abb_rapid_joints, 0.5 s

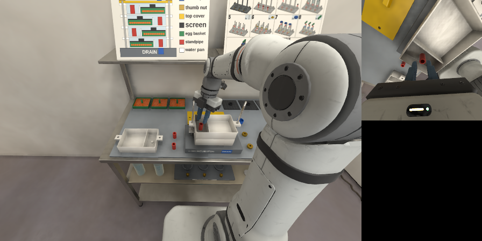R joints -6 5 110 7 72 49, 455 66 163, -11 11 -99, -71 -70 0, 25. Torso joints 386. Base. Head 1 43. Camera 5 152 572, 73 2 -68, 2 -100 0
MoveAbsJ [-5.6,4.6,109.7,7.4,71.6,48.5], vmax, fine, tool0;
g_MoveTo 24.9;
Set_torso [385.6];
Set_base [0.0,0.0,0.0];
Set_head [1.4,43.1];

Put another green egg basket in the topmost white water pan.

MoveAbsJ [-13.0,11.6,96.5,-3.3,68.6,46.8], vmax, fine, tool0;
g_MoveTo 27.9;
